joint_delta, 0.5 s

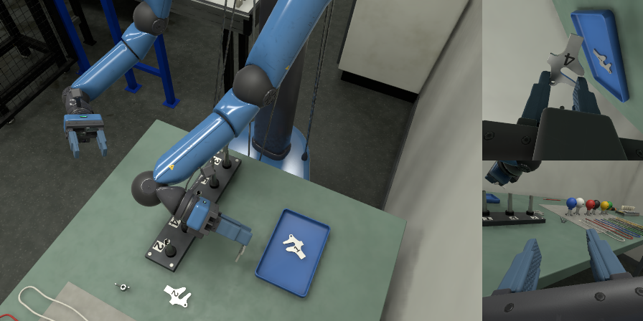R joints 17 16 52 98 -80 45, 584 -143 77, 48 87 6, 80 -47 37, 57. L joints -10 33 48 -66 -111 -18, 549 328 114, -27 91 -32, -50 -41 -76, 31. Torso joints 692. Base. Camera 827 521 869, -47 -34 -82, -59 80 0

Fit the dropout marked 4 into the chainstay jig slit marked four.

L372465532355518172470 B500500500
